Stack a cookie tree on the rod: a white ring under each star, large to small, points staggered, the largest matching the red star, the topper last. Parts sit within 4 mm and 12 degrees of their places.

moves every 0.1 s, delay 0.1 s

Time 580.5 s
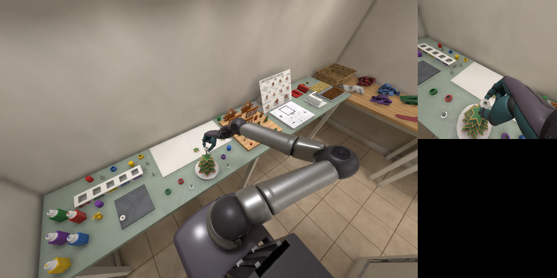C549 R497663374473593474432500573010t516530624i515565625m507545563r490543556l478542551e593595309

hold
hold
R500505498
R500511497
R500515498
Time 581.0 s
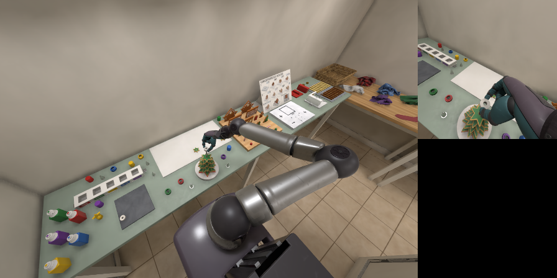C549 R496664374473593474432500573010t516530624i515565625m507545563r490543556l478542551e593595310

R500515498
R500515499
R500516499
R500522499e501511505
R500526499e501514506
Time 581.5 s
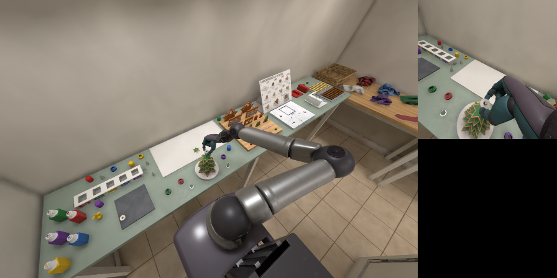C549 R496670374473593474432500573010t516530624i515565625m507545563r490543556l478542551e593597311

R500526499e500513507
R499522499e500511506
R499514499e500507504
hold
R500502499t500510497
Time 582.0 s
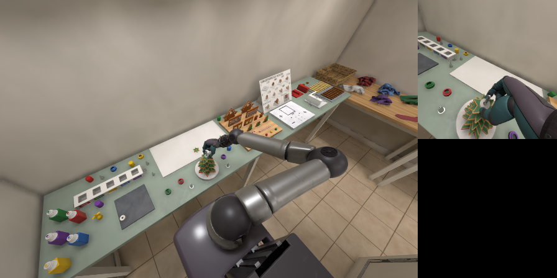C549 R496680374473593474432500573010t516530624i515565625m507545563r490543556l478542551e593602314

hold
hold
hold
Rt501505499i501494499
Rt501500500i500499500
Rt500498500i500502500
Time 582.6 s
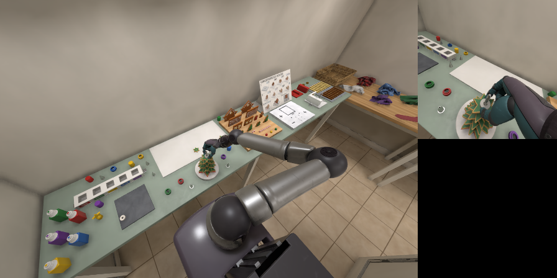C549 R497681374473593474432500573010t515530624i515565625m507545563r490543556l478542551e593603314

Rt500496500i500504500
Rt500489500i500510500m500499503r500499502l500499501
Rt500489500i500510500m500500506r500497503l500498504
Ri500506500m500500506r500499505l500499503
Rt500497500m500500506r500499503l501499505
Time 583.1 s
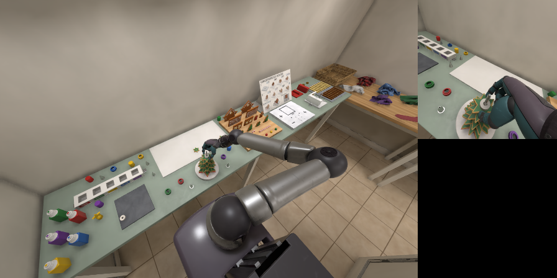C549 R497681374473593474432500573024t515520624i515575626m507544566r490542558l478540553e593603314

Rm500499505r500500502
Rr500500502l501499504
R500495500m500500502r500500502l500500502
R502486502r500500502l500500502
R506477509500502500500r500500502
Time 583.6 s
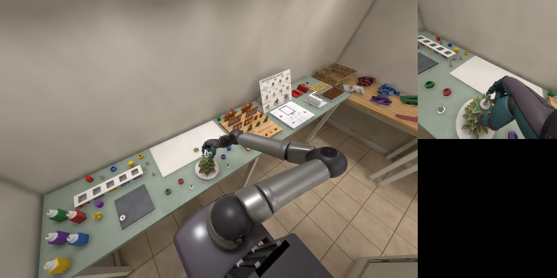C549 R497680374473593474432500573028t515517624i515576626m507543573r490541562l479539559e593602314

R512471519500503500500m500500501r500500502
R517473531500505500500r500500502
R522480543500507500500e498503506
R524491551501509500500r500499501e496509513
R525503555500510500500e494514519
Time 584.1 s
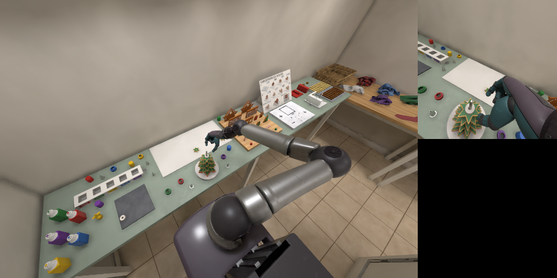C549 R502670384471593476436500577028t515517624i515576626m507543574r490541565l479539560e593600313

R524512556500511500500e491515524
R522520555500512500500e490517525
R522524554501512500500e489519525
R521528552501512499500e488521525
R520531551501512499500
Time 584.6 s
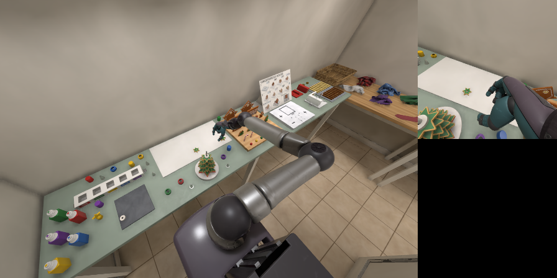C549 R512675408468593480449500586028t515517624i515576626m507543574r490540566l479539560e590607322

R519534549501513499500
R519537547501513500500
R518539545501512500500
R517542543501511500500
R516544540501510499500
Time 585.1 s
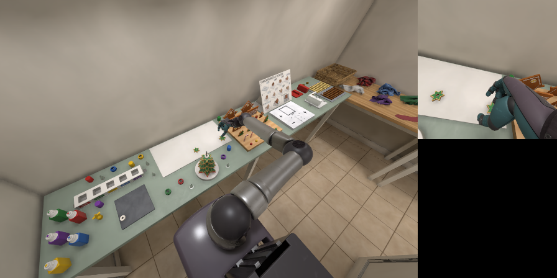C549 R521691430465593487465500594028t515517624i515576626m507543574r490540566l479539560e583618333

R513544534501508499500e477538521
R510541525501506499500
R506533515501505500500
R503521507
R501511502
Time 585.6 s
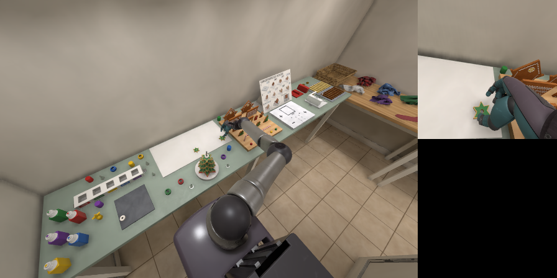C549 R526707443464593491475500597028t515517624i515576626m507543574r490540566l479539560e574632341

hold
R500501499500500499500
hold
hold
hold
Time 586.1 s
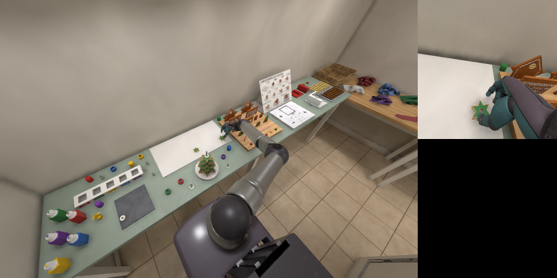C549 R526712445464593492477500597028t515517624i515576626m507543574r490540566l479539560e573634342

hold
hold
R500499498
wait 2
R500507496500501500500
R500514493500502500500
R499518492
R499516494
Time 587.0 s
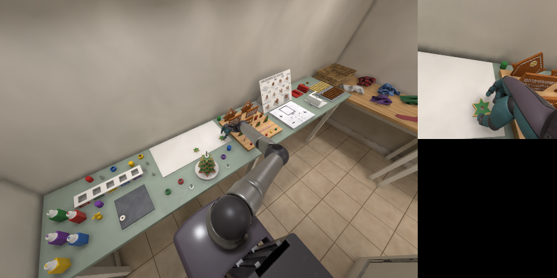C549 R526715443464593492479500598028t515517624i515576626m507543574r490540566l479539560e573635341

R499511496
R499507498
hold
R500501499
hold
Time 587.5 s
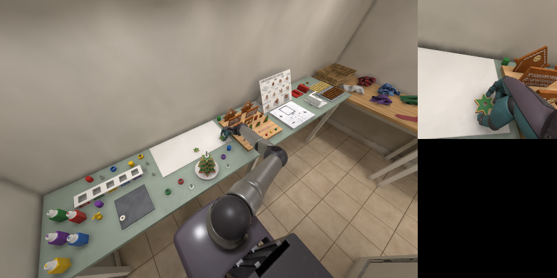C549 R526719443464593492479500598028t515517624i515576626m507543574r490540566l479539560e572637341

hold
Rt500505500i500495500
hold
Ri500495500
Rt500504500i500494500
Rt499504500i500494500
Rt499501500i500498500
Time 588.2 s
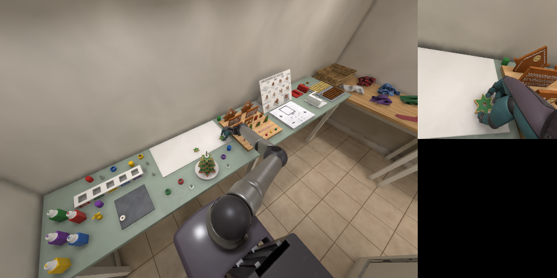C549 R526719443464593492479500598022t516521625i515571626m507543574r490540566l479539560e572638341

Rt500505499i501494499m500500499r500500499l500500499
Rt500510498i501490497m500500497r500500497l501500497
R499498498t500512498i501488497
R499490498m500500497r500500497l501501497
R499479497i501490498m500500497r500500497
R496465490501501501500t501508499i501494499m500500497r500500497l500500498e514472494
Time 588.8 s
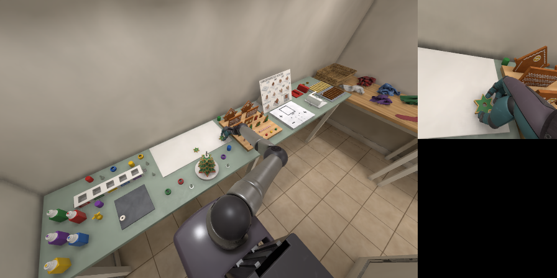C549 R526718442464593492479500598020t515522625i515569625m507544571r490540563l479540557e573637341

R492456481t501506499i501495499m500500497r500500497l500500498e520461487
R488452471500502500500m500500497r500501498e521450485
R485452463500502500500t501507499i501493499l500501499
R482454458499503500500t501509498i501491498m500501498l500501499
R481457455t501510498i501490498m500501498r499501499l500501498
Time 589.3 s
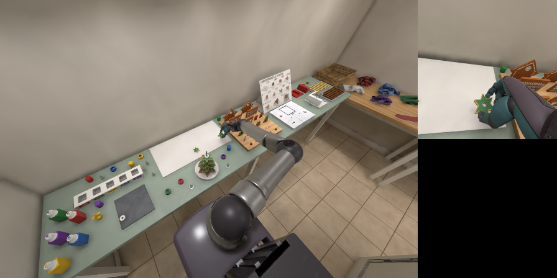C549 R523703436464593493481499598020t515522625i515570625m507544567r491540559l479540554e580619336

R480459453499503500500t501511498i501489498m500501498r499501498
R479461452500503500500t500512497i501488497m500500498
R479462451500503500500m500500498r500501498l500501499
R479463450500503501500
R479463450499503501500r500501499
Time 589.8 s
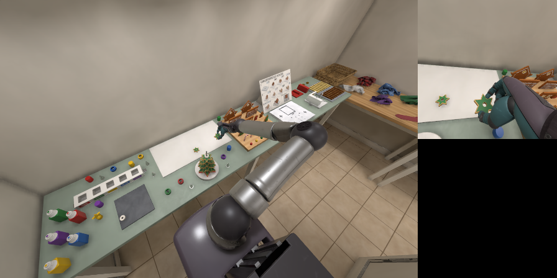C549 R515685417464593495485499599020t515522624i515569625m507545564r490541557l478541552e578586329

R479463450499503500500
R478464450499503500500
R477467449
R476472447500502500500
R477479446500502500500e448452468
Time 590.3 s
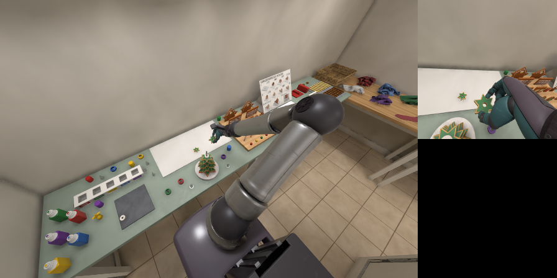C549 R507669397463593497490500600020t515522624i515569625m507545563r490542556l478542551e562556318

R479488451
R482495458t502513498
R488500472499501500500t501509499i501492499
R494502484t501506499i501495499m500500501l501499500
R497502493m500500502r500500502l501499501
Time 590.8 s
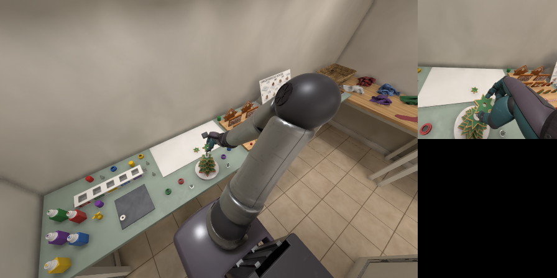C549 R498662375463593498493499600020t516522624i515569625m507545563r490542556l478542551e543541307

R499501497m500500503l501499502
hold
hold
R500500499
hold
R500503499t500506499m500499501r500499501l500499501
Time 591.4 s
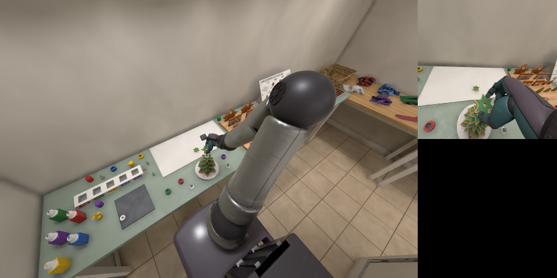C549 R497663374463593497493500600021t516522624i515570625m507545566r490542558l479541553e541540307

R501509500
R501514500
R500517500
R500518500
R500521499
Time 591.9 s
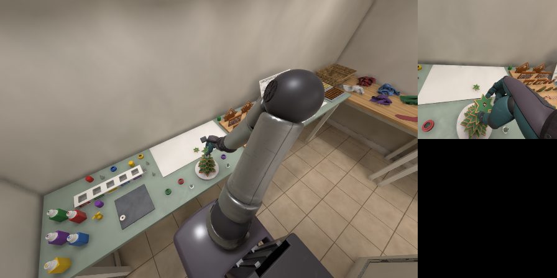C549 R497667374463593497493500600020t516522624i515570625m507544567r490541559l478540554e539542312

R501522499
R500523499
R500519499
R500512499
hold
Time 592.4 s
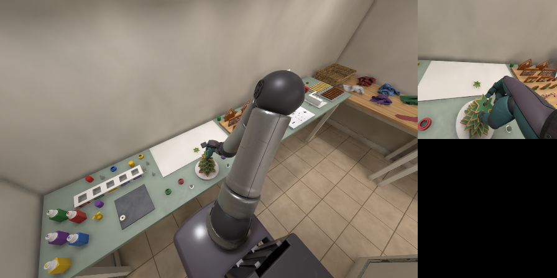C549 R497677374463593497493500600020t515522624i515570625m507544567r490541559l478540554e538547322

hold
R500500499
hold
hold
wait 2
Rt501504499i501495499
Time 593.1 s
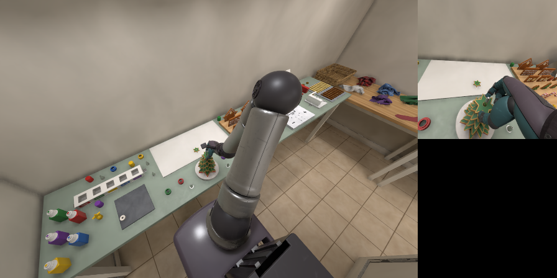C549 R497678374463593497493500600020t515522624i515570625m507544567r490541559l478540554e538548324

Rt500501500i500498500
Rt500499500i500501500
Rt500497500i500503500
Rt500495500i500505500
Rt500494500i500507500m500500503r500500502l500500502
Rt500497500i500505500m500500505r500498503l501498503
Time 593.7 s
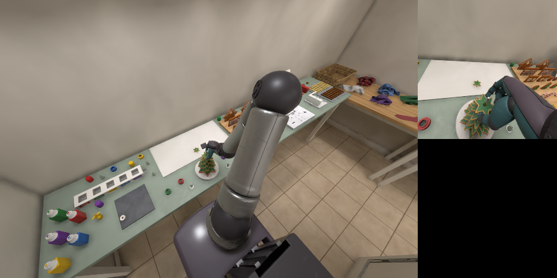C549 R497678374463593497493500600025t515519624i515573626m507544567r490541559l478540554e538548324

Ri500502500m500500506r500498503
R501498499r500499503l501499502
R502491499l500500502
R502481499500499500500m499500501r500500502
R495469496500497500500r500500502
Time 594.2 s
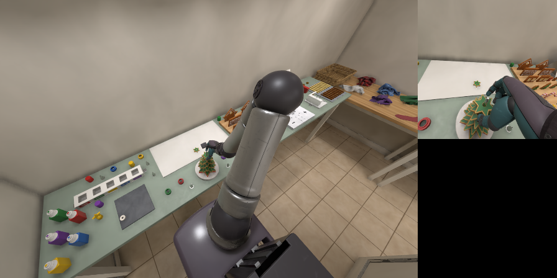C549 R497676374463593497493500600030t515516624i515578626m507544573r490540564l479538558e538548323

R485462491500494500500l500501501
R471462482500491500500r500501501
R459467475500489500500
R450478469500487500500
R445488466500486500500
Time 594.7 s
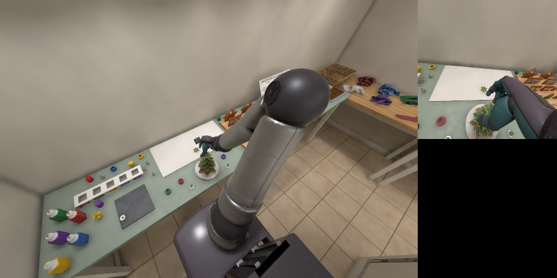C549 R487662368464593493482500598030t515516624i515578626m506543574r490540566l478539559e538540308

R443498464500484501500
R443505463500483501500
R445510463500482501500
R445514463500482500500
R446516463500481500500
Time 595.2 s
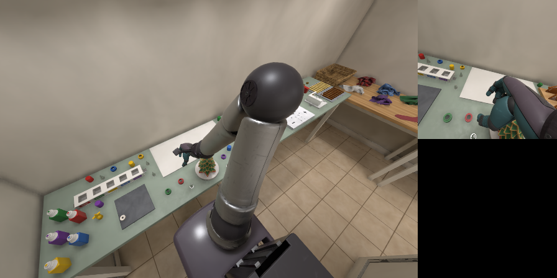C549 R463662352466593485459500591030t515516624i515578626m506543574r490540566l478539559e527537307

R446518463500481500500
R447519463500480500500
R447520463500480500500
R448521464500480500500
R448522464500480501500
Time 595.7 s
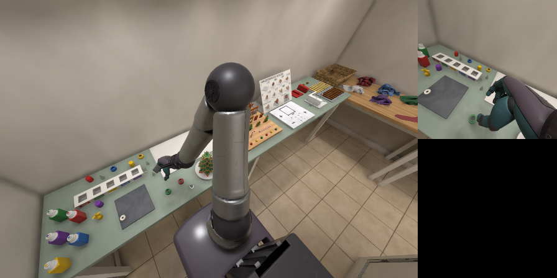C549 R440670336473593476434500576030t515516624i515578626m506543574r490540566l478539559e511542319

R448523464500480501500
R449525464500480501500
R449526463500481500500
R450526464500482500500
R450527464500482500500
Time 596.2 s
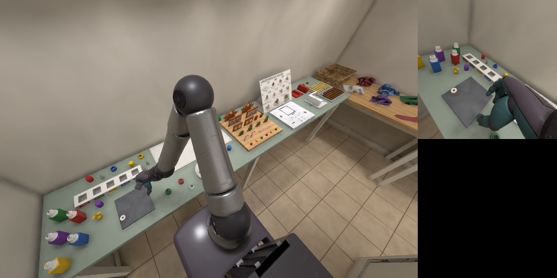C549 R417681320481593469415500553030t515516624i515578626m506543574r490540566l478539559e491553329

R451529465500483501500
R451531466500484501500
R453533467500485501500
R455536468500486501500
R459539471500488500500
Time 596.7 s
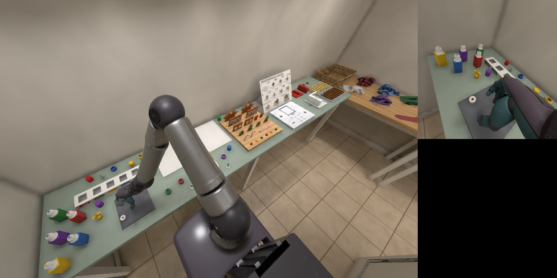C549 R396695305489593465405500530030t515516624i515578626m506543574r490540566l478539559e471569333

R467540477500490500500
R477537483500493500500
R488526491500496501500
R495515496
R499506499501499501500
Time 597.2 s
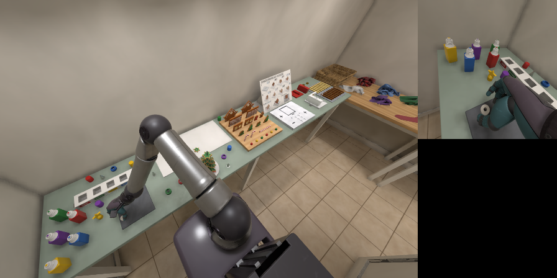C549 R385709297494593463402501519030t515516624i515578626m506543574r490540566l478539559e458587334

R501502499
hold
hold
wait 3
R502500501
hold
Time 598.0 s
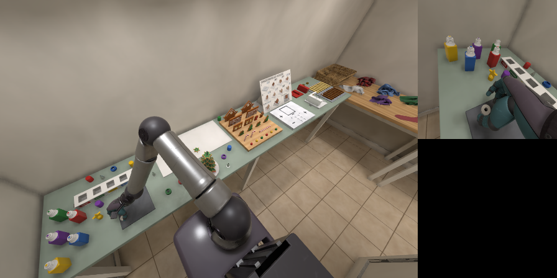C549 R385711297493593464402500518030t515516624i515578626m506543574r490540566l478539559e457589334

R503499501
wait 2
R501499500
hold
R501501500t500505500i500495500
R501507503t500504500
